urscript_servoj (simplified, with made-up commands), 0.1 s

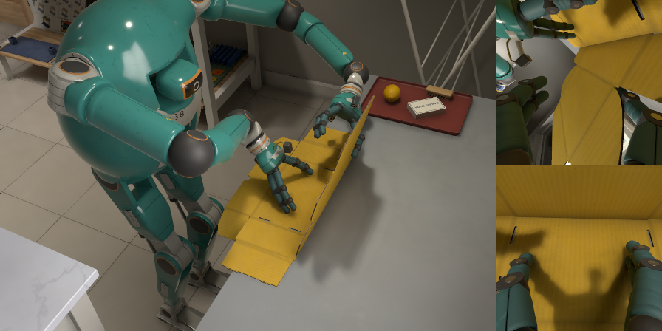R joints 90 27 -101 110 -151 82 24, 467 3 819, 68 1 -73, 7 -100 5, 126, tips 0 -76 145, 12 74 147, -12 75 146. L joints 53 56 -51 81 -30 49 36, 529 107 918, 14 -96 -24, 75 27 -61, 94, tips 0 59 144, 12 -53 147, -12 -53 146. Torso joints 471. Base. Camera 896 -901 1835, -40 62 -68, 88 47 -8
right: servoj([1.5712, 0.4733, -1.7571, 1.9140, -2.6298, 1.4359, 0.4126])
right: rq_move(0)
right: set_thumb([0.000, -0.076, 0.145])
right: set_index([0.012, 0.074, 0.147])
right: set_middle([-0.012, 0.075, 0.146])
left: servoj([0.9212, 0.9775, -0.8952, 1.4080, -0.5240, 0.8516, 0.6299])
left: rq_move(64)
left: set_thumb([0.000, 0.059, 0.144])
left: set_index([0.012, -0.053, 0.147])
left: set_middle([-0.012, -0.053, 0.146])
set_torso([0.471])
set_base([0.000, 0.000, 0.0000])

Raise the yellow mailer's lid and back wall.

right: servoj([1.5700, 0.4467, -1.7688, 1.8791, -2.6071, 1.4507, 0.3966])
right: rq_move(16)
right: set_thumb([0.000, -0.071, 0.147])
right: set_middle([-0.012, 0.071, 0.148])
left: servoj([0.8607, 1.0045, -0.8579, 1.4941, -0.5582, 0.8610, 0.4951])
left: rq_move(101)
left: set_thumb([0.000, 0.050, 0.146])
left: set_index([0.012, -0.053, 0.146])
set_torso([0.470])
set_base([0.000, 0.000, -0.0001])
